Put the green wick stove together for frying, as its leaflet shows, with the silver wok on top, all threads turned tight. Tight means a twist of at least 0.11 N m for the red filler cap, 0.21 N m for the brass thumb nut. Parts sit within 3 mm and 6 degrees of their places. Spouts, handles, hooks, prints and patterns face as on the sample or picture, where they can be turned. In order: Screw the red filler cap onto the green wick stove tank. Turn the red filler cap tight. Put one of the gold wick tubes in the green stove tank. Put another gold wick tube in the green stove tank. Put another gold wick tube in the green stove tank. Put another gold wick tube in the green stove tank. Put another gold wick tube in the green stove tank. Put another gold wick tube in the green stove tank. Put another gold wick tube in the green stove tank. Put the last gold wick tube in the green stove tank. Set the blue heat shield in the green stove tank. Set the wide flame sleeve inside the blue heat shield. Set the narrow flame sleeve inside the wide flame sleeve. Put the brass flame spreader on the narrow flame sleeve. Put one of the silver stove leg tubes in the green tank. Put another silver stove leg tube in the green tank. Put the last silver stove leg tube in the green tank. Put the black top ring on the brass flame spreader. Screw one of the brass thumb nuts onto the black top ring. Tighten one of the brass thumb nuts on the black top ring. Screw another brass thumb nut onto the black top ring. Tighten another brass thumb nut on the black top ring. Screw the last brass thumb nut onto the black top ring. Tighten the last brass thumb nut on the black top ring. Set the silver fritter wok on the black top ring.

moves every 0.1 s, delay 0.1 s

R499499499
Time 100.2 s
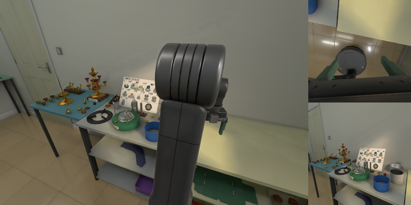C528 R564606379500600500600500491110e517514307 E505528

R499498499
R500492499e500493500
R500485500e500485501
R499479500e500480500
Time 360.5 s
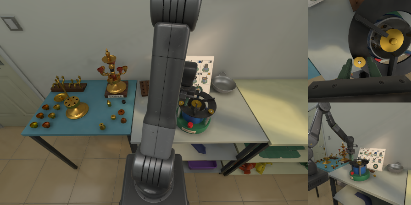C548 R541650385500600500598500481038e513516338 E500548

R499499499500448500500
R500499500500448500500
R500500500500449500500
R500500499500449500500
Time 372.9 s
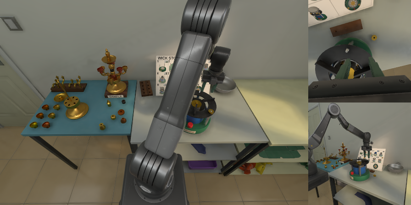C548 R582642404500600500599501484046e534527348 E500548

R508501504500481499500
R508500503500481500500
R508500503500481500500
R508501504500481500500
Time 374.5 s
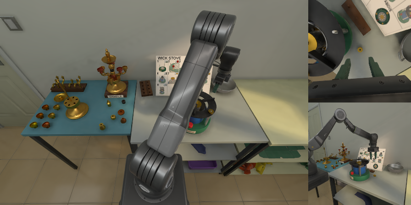C548 R598646411500600500554500584046e544538355 E500548

R499499499
hold
R500500500500499500500
R502503500500492500500
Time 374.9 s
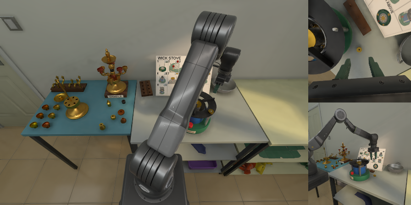C548 R598647411500600500551500586046e544538355 E500548

R505508500500485500500
R506512500500482500500
R505515499500481500500
R504518498500481499500
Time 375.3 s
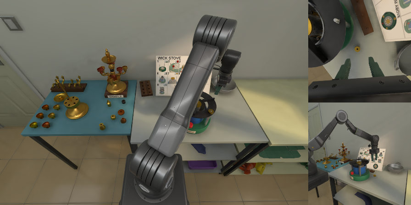C548 R601651412499600500531500595046e546541357 E500548

R504521497500481499500
R502526495500481500500
R501532493500481500500
R501536492501481500500
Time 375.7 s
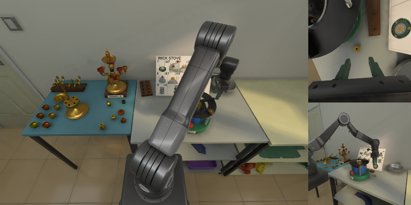C548 R603662410500600499502501600046e549546359 E500548

R501538493501482500500
R500538493500484500500
R500535494500487500500
R500526496500492500500
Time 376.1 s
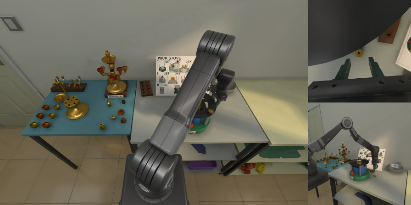C548 R603679408499600500476500597046e553554363 E500548

R499516498
R499506499
R499501499
hold
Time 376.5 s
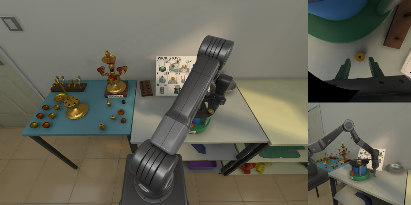C548 R603685407499600500471500596046e555559366 E500548

hold
hold
hold
R498498500
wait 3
R499510499
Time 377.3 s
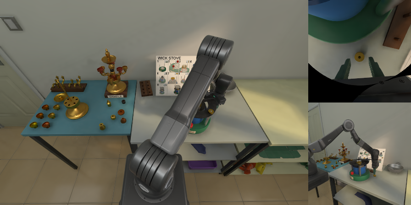C548 R603685407499600500471500596046e555559366 E500548

R499519499
R500520499
R500514499
R499507499501500499500
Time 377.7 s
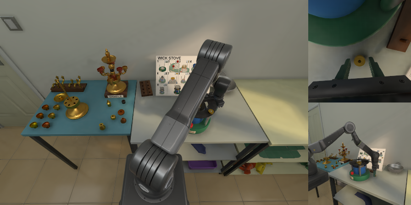C548 R603693407499600499471500596046e556564367 E500548

hold
hold
R499499499500500500496
hold
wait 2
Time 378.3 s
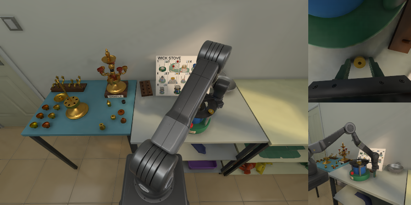C548 R603694407500600500471500596046e556565368 E500548

hold
R500499499500500500496
hold
R499499499500500500496
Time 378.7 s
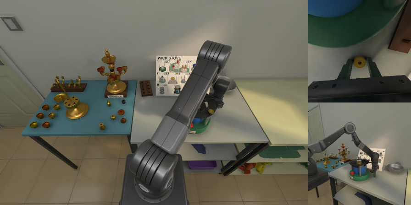C548 R603694407500600500471500596038e557565368 E500548

hold
R499498500500500500496
hold
R499499499500500500496
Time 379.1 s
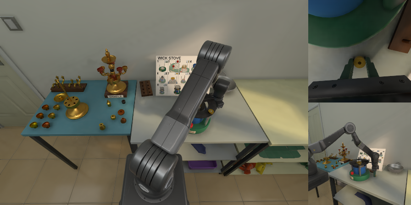C548 R603694407500600500471500596030e556565368 E500548

hold
R499499499500500500496
hold
R499496499
R499489499
R500476499
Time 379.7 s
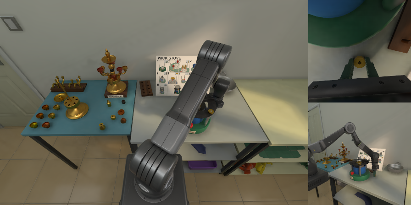C548 R603693407500600500471500596029e556564368 E500548

R499463499
R499454499
R498451500
R496450500
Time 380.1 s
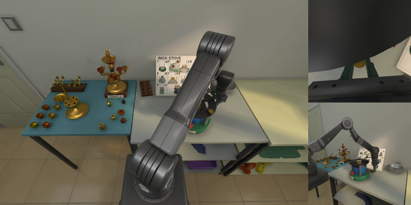C548 R603676407500600500471500596029e553555364 E500548

R491451500
R483453501500499500500
R477456502
R470460503
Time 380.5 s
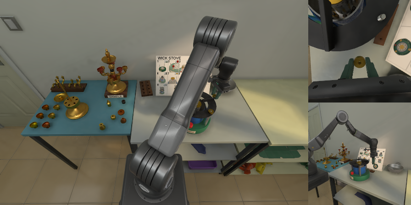C548 R598656408500600500471500596029e547542357 E500548

R465464504
R463468504500499500500
R463472503
R467480503
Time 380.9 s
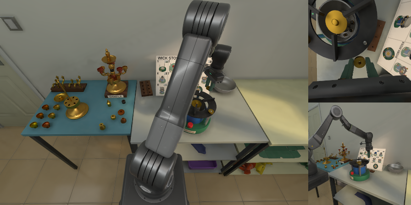C548 R583641410500600500470500595029e535531351 E500548

R473489503500499500500
R484500501
R494506500
R499505499
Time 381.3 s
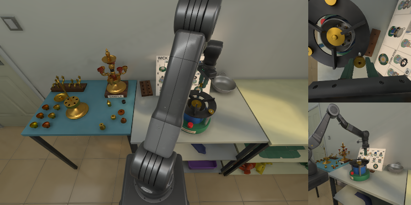C548 R574638411500600500469500595029e529526349 E500548

hold
hold
hold
R498509499
R498517499
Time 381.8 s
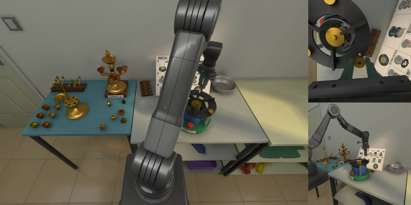C548 R574639411500600500469500595029e529527350 E500548

R498516499
R499509499
R499506499
R499506499
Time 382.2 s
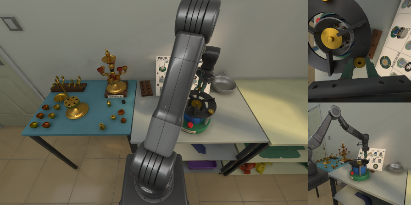C548 R574645411500600500469500595029e530529352 E500548

R499509499
R499513499500503500500
R500510499500522500500
R499503499500542501500
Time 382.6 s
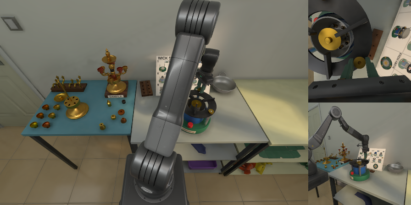C548 R574649411500600500471500596029e531531354 E500548

R499500498500551500496
R499499498500553500500
R499499498500553500500
R499499498500554500500
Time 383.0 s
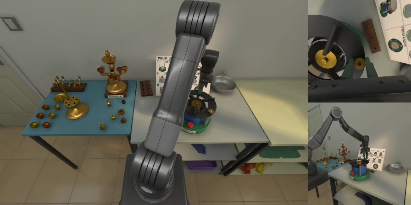C548 R574650411500600500540500592027e531531354 E500548

R498499498500554500500
R498499498499553500500
R498499498499553500500
R498499498500553500500
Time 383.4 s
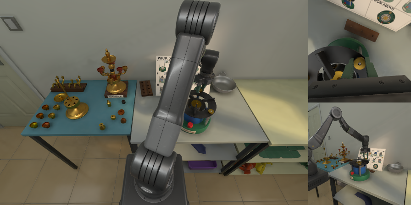C548 R574650411500600500594500535027e531531354 E500548

R498499497500553501500
R498499497500553501500
R497499497500553501500
R497499498499553500500
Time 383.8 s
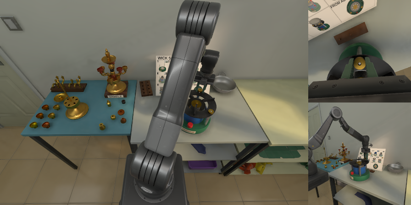C548 R574650411500600501590500456027e531531354 E500548

R497499498499553501500
R497499498500553501500
R497499498500554501500
R497499498500554501500
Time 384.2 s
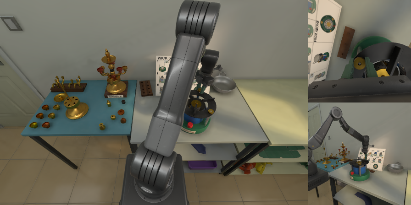C548 R574650411501600500531500405027e531531354 E500548

R497499498500553500500
R497499499500553500500
R497499499500553501500
R497499499501553501500
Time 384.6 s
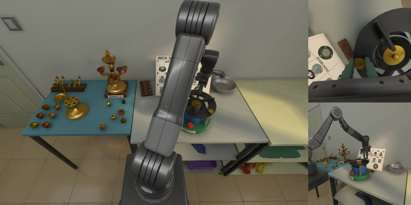C548 R574650411501600500452500412027e531531354 E500548

R497499499500553500500
R497498499500553500500
R497498499500553500500
R497499499501550500500
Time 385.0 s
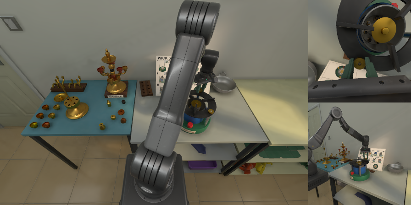C548 R574650411501600499404500473027e531531354 E500548

R498499499501531500500
hold
R498499499500501501500
hold
